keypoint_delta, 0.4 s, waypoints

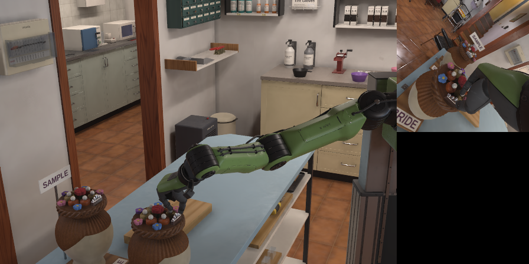R -82 640 1177, 10 94 33, -89 -6 45, 8, tips 15 31 125, 15 63 125, 7 44 70, -10 40 65. Base. Camera 1734, -1 33 94, 100 3 0

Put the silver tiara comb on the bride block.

R485470527526504465500507489t500488500i500511500m500500503r500500500 B500500500
